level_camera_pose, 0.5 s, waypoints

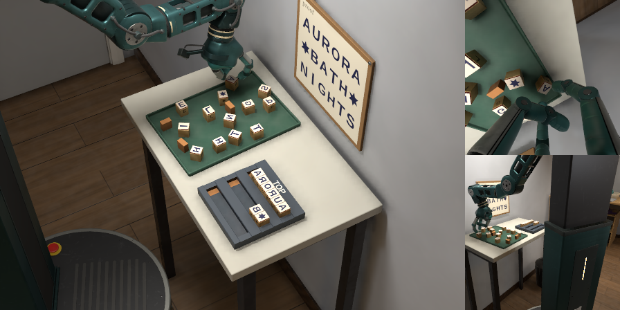R -37 1303 1430, 14 96 26, 47 -29 83, 40, tips 0 30 106, 24 14 152, -24 14 152. Base. Camera 1357, -2 74 67, 100 2 0
R491826608514596526547471583040t500500500i500500500m500500500 B500500500

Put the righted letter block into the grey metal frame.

R490831608516596524552471580039
